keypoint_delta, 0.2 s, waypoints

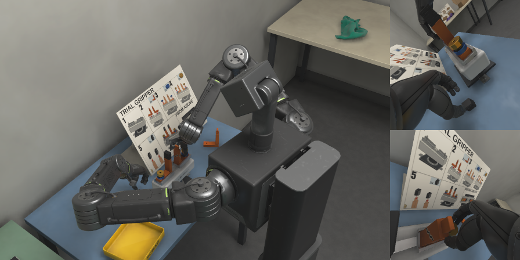R -48 1129 1206, 0 100 0, -15 0 99, 30, tips 12 18 104, 20 61 105, 6 61 105, -8 34 56, -18 33 50. L -218 1209 1098, 0 100 1, -58 1 -81, 28, tips 12 -19 104, 20 -60 105, 6 -59 105, -8 -34 55, -18 -33 49. Base. Camera 2035, 0 65 76, 100 1 0

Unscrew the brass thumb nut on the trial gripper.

R500501501500499505502499496t500500500i500500500m500500500r500500500l500500500 L501500501502499503496500496t500500500i500500500m500500500r500500500l500500499 B500500500
